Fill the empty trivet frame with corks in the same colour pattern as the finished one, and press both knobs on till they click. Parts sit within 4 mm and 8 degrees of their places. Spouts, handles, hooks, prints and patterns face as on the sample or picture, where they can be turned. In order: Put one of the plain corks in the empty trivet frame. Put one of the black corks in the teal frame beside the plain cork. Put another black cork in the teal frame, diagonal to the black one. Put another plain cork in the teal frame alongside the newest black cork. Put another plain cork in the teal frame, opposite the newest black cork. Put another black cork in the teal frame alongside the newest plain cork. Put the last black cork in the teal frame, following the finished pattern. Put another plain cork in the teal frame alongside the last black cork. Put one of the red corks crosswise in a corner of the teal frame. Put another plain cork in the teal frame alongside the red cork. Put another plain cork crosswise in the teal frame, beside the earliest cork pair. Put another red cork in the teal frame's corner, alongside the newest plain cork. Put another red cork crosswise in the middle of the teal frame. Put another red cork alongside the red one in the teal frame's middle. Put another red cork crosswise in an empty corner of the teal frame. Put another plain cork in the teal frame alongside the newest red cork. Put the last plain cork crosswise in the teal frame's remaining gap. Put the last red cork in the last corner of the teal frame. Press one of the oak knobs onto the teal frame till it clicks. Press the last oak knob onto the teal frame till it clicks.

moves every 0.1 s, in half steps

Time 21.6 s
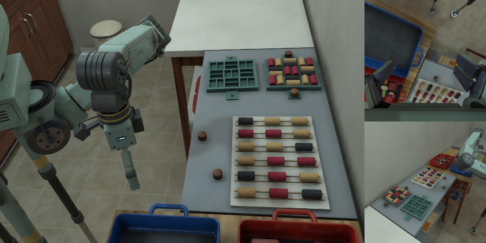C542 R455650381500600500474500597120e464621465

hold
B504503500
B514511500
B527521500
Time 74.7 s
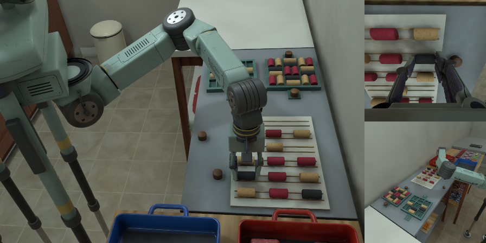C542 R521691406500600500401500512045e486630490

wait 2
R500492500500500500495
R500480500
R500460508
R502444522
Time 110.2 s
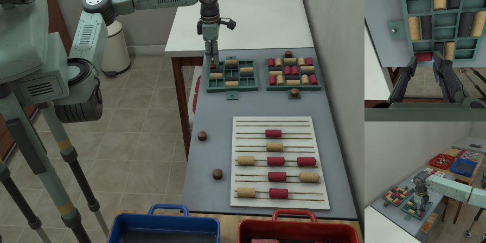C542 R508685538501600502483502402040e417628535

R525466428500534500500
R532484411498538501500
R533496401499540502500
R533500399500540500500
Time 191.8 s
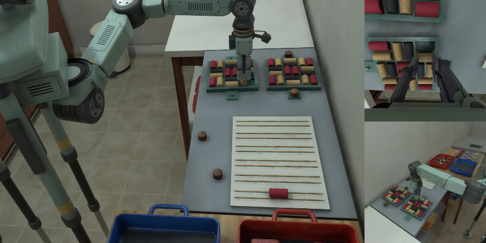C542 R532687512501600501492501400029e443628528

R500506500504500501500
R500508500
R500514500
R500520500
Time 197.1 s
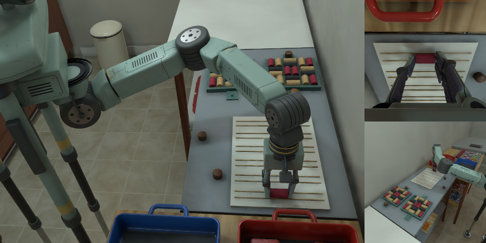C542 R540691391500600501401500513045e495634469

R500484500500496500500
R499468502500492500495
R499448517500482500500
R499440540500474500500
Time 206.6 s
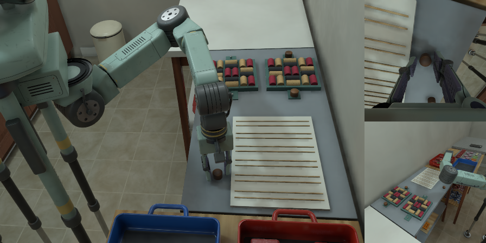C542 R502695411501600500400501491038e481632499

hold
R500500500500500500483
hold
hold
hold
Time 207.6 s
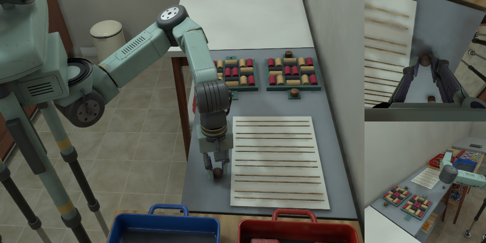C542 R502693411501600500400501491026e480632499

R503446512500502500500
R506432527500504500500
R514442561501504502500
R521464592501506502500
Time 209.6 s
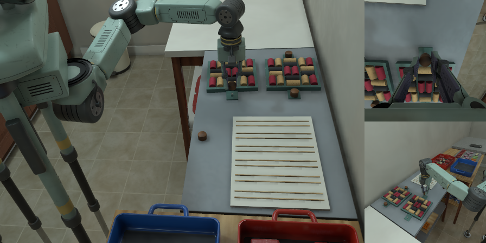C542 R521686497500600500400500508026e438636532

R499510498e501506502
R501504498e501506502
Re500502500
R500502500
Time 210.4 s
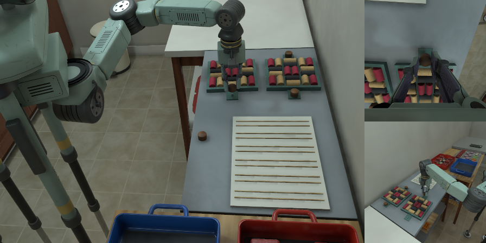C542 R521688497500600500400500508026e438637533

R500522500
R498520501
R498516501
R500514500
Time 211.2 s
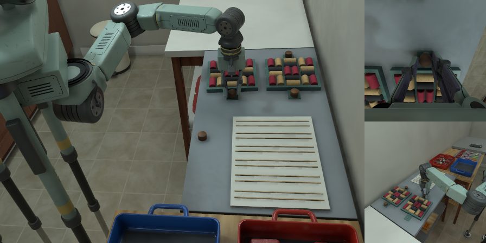C542 R521694497500600500400500508033e438640533

hold
hold
R499490498
R499480498
R500478500
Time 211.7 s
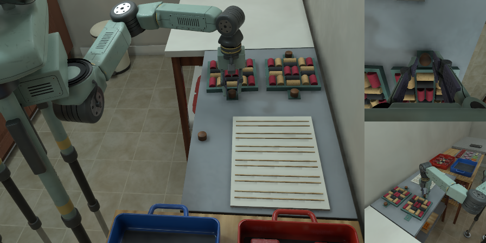C542 R521692497500600500400500508034e438639533

R500482500500500500466
R500488500
R500494500
hold
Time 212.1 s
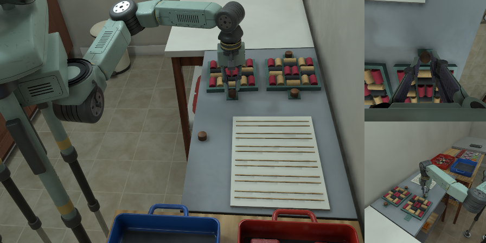C542 R521689497500600500400500508019e438638533

R500502500
R500504500
R500506500
R500508500
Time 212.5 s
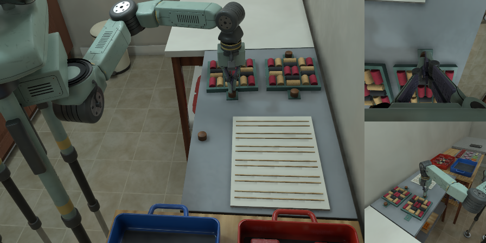C542 R521689497500600500400500508000e438638533

R500508500
R500512500
R500516500
R500518500
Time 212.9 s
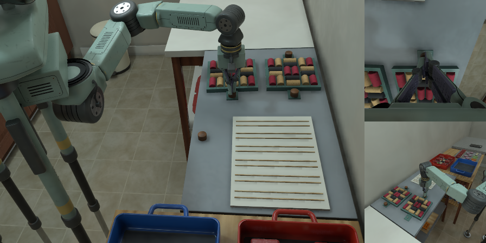C542 R521691497500600500400500508000e438639533

R501522502
R501528502
R501534502
hold
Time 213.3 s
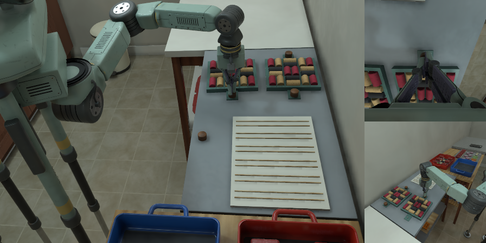C542 R521691497501600501400501508000e438639533

hold
R501522502
R501508502
R500498500
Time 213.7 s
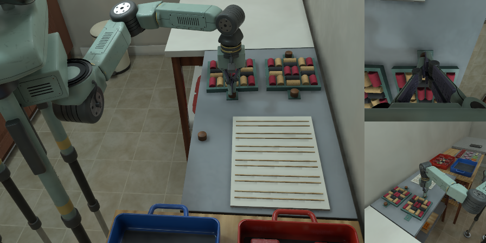C542 R521691497500600500400500508000e438639533

R500492500500500500528
R500490500
hold
hold
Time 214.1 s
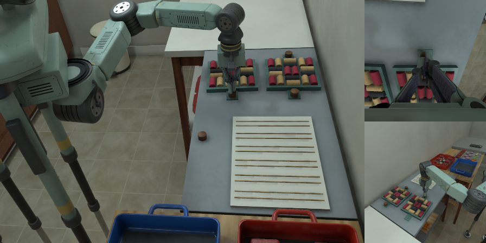C542 R521690497500600500400500508000e438638533

hold
hold
hold
hold
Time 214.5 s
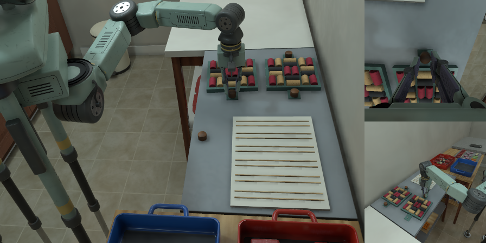C542 R521690497500600500400500508028e438638533

hold
hold
hold
R500508500
R500516500
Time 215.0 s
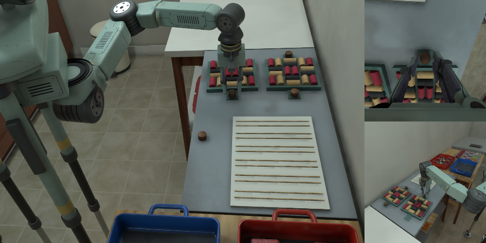C542 R521691497500600500400500508034e438638533

R500518500
R501514502
hold
hold
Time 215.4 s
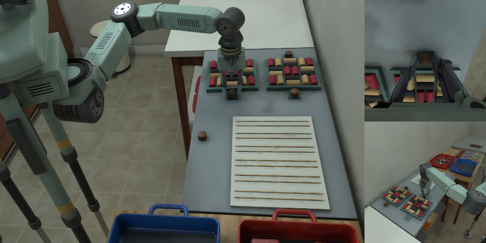C542 R521693497500600500400500508034e438640533

R500500500500500500487
hold
hold
hold
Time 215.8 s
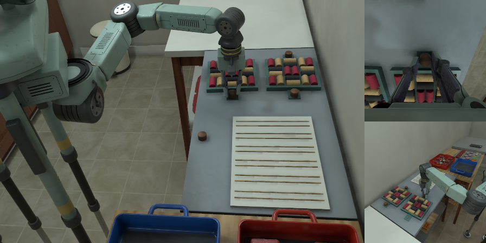C542 R521693497500600500400500508026e438640533

hold
hold
R499500498500500500493
R499500498500500500504
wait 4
R500498500
hold
R500496500
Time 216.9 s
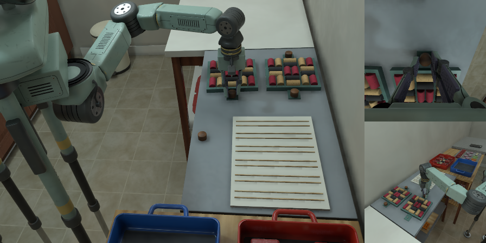C542 R521693497500600500400500508026e438640533

hold
hold
R499498498500500500510
R499498498500500500508
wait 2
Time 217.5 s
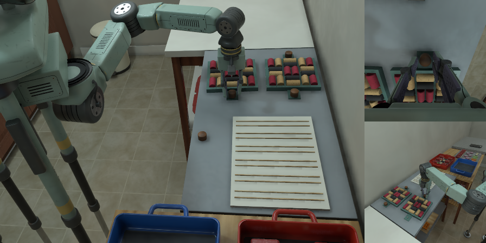C542 R521693497500600500400500508034e438640533

R501492502
R501474502
R495458491500500500504
R487450477
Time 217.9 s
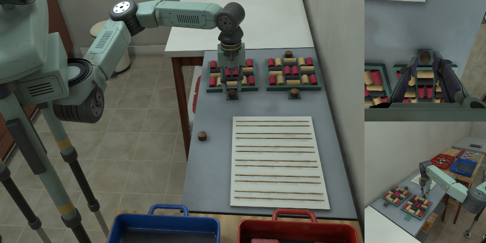C542 R520688496500600500400500508034e438637533

R472456454
R459472433
R453488418
R449496411
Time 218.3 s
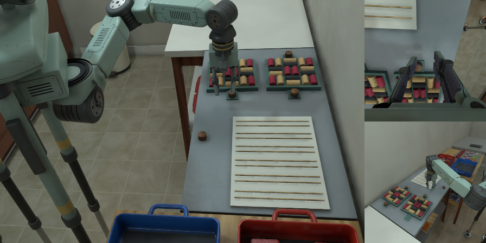C542 R514682486500600501400500508038e437632532

R449500411
R446502409
R448502409
R448502409
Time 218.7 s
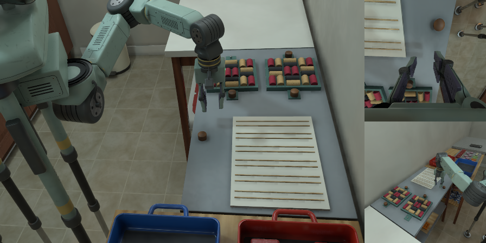C542 R503682467500600501400500508038e440629530

R454506420
R461514432
R473520452
R487524477
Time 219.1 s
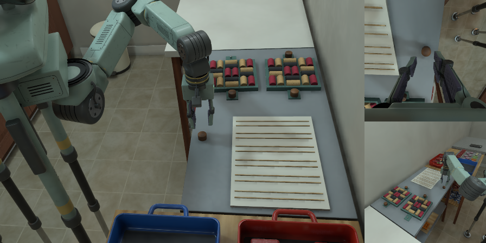C542 R494684450500600501400500508038e445626526

R496520493
R500512500
R500506500
hold
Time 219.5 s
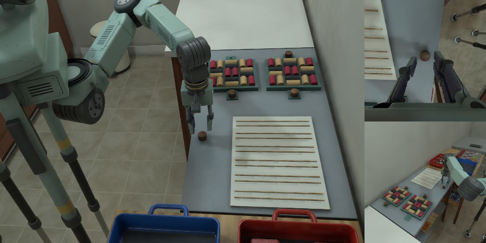C542 R493687449500600500400500508038e446627526

hold
hold
R500510500
R502522501
R502528501
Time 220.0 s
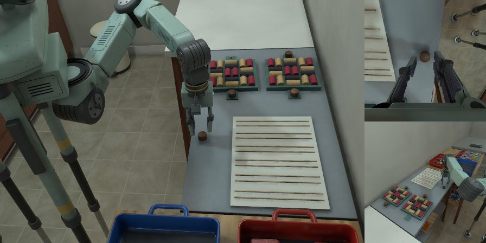C542 R493690449500600500400500508038e446628527

R501528502
R500522500
R500514500
R500508500
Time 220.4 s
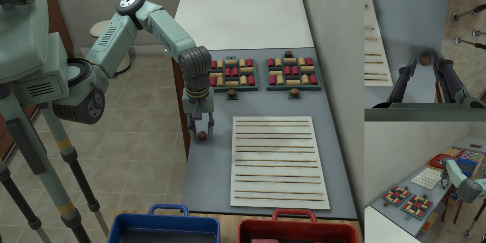C542 R493694449500600500400500508038e447630527

hold
hold
R500500500500500500483
hold
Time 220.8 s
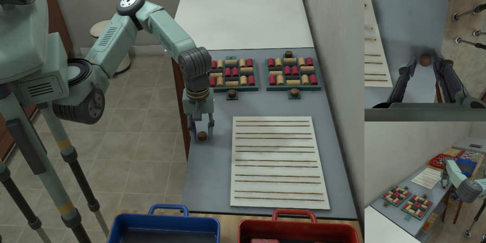C542 R493695449500600500400500508036e447630527

hold
hold
hold
hold
R500498500499500498494
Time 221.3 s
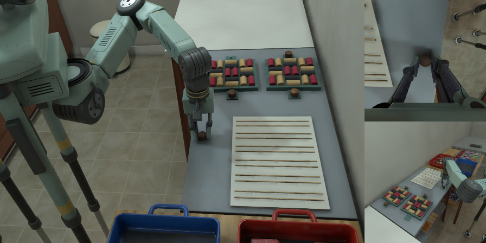C542 R493695449500600500400500508026e447630527

R500486500
R501470502500500500500
R503448510
R507432523
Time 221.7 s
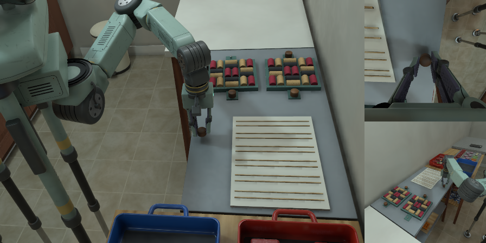C542 R493691450501600500400501509026e445628527

R517440558
R528460590
R533484607
R535494611
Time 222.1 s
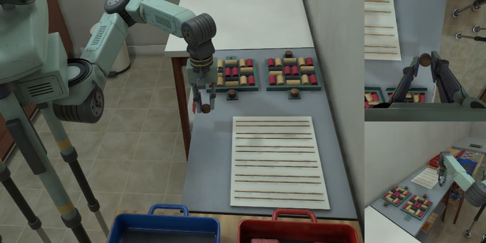C542 R499679467500600499400500508026e436629531

R533500611
R533500613
R535502613
R535502613
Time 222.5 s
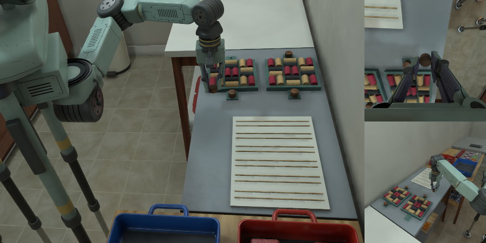C542 R506679490500600499400500508026e428634535

R535502611
R533500611
R535500613
R535500613
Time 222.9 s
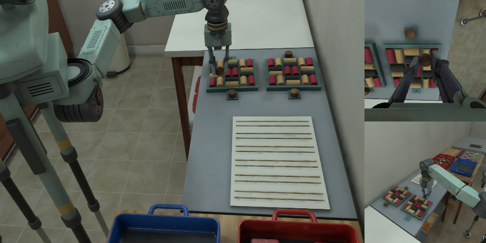C542 R512679511500600499400500508026e427637536

R534502609
R535500611
R536500610
R536502610
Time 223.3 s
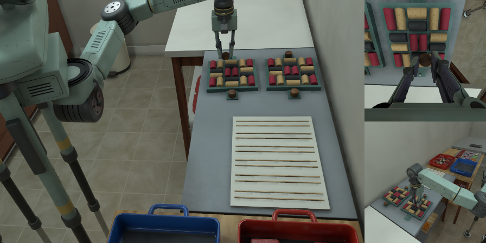C542 R520679537500600499400500508026e432638535

R530510595
R526516580
R518524553
R511530530
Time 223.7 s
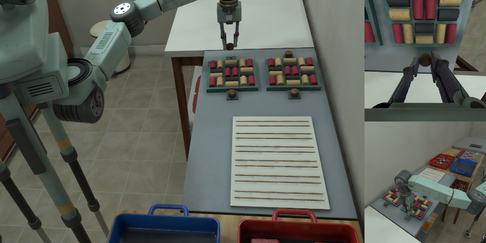C542 R525682554500600499400500508026e439640533

R507528510
R505518503
R502508499
R500504500
